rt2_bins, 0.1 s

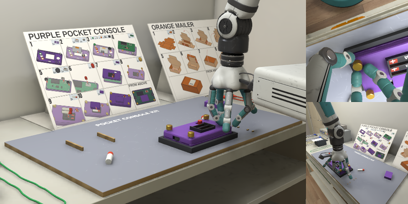R 387 102 60, 0 0 -100, 84 54 0, 22, tips 0 -19 147, 110 -36 131, 12 14 146, -12 15 147, -107 -35 134. Base. Camera -617 859 424, 86 -45 -25, -46 -89 2

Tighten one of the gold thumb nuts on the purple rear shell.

0 128 128 128 128 128 168 221 128 128 128 128 128 128 128 128 128 128 128 128 128 128 129 128 128 128
